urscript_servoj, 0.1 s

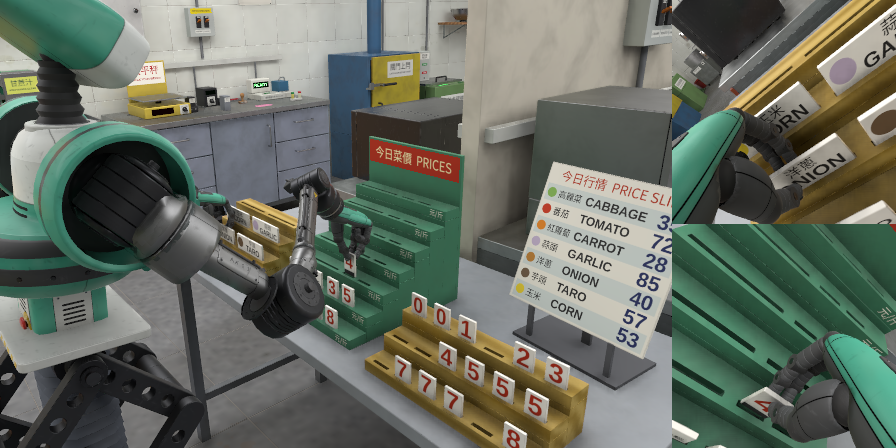R joints 46 12 -45 91 9 -84 44, 576 -30 150, 5 -2 -100, 100 -1 5, 2, tips 15 37 124, 23 54 125, 6 54 125, -10 43 56, -22 42 51. L joints -1 63 -2 93 58 -35 5, 516 469 90, 20 0 -98, -98 2 -20, 18, tips 15 -31 124, 24 -63 125, 6 -63 125, -10 -40 66, -21 -39 59. Torso joints 285. Base. Camera -191 -930 662, 59 73 -35, 77 -64 -3
servoj([0.8059, 0.2172, -0.7906, 1.5893, 0.1577, -1.4715, 0.7736]) # right
rq_move(250) # right
set_thumb([0.015, 0.037, 0.124]) # right
set_index([0.023, 0.054, 0.125]) # right
set_middle([0.006, 0.054, 0.125]) # right
set_ring([-0.010, 0.043, 0.056]) # right
set_little([-0.022, 0.042, 0.051]) # right
servoj([-0.0255, 1.0964, -0.0286, 1.6298, 1.0176, -0.6160, 0.0876]) # left
rq_move(208) # left
set_thumb([0.015, -0.031, 0.124]) # left
set_index([0.024, -0.063, 0.125]) # left
set_middle([0.006, -0.063, 0.125]) # left
set_ring([-0.010, -0.040, 0.066]) # left
set_little([-0.021, -0.039, 0.059]) # left
set_torso([0.285])
set_base([0.000, 0.000, 0.0000])

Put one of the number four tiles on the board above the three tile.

servoj([0.8039, 0.2262, -0.8085, 1.5824, 0.1627, -1.4561, 0.7911]) # right
rq_move(255) # right
set_thumb([0.016, 0.047, 0.121]) # right
set_index([0.022, 0.050, 0.124]) # right
set_middle([0.006, 0.049, 0.122]) # right
set_little([-0.021, 0.041, 0.052]) # right
servoj([-0.0228, 1.0950, -0.0304, 1.6293, 1.0161, -0.6175, 0.0887]) # left
set_thumb([0.015, -0.030, 0.124]) # left
set_base([0.000, 0.000, -0.0001])
